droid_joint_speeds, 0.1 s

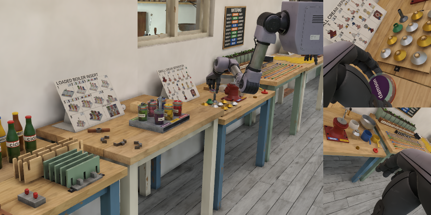R joints 14 19 127 17 -98 11, 496 -330 317, 6 0 -100, 100 0 6, 96, tips 15 -12 123, 26 105 124, 5 106 125, -16 106 122, -40 102 103. L joints 4 10 104 4 -71 9, 503 334 134, 0 1 -100, -99 -12 0, 49, tips 15 -14 125, 23 -77 125, 5 -79 125, -12 -42 56, -28 -40 51. Torso joints 732. Base. Camera -1824 1138 709, 94 -18 -28, -19 -98 2

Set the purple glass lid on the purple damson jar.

[-0.01, 0.00, 0.00, 0.00, 0.00, 0.00, 0.00, 0.000, 0.000, 0.000, 0.000, 0.000, 0.000, 0.000, 0.000, 0.000, 0.000, 0.000, 0.000, 0.000, 0.000, 0.000, 0.12, 0.44, 0.44, 0.86, -0.50, -0.40, 0.64, 0.000, 0.000, 0.000, 0.000, 0.000, 0.000, 0.000, 0.000, 0.000, 0.000, 0.000, 0.000, 0.000, 0.000, 0.000, 0.000, 0.000, 0.000, 0.00]
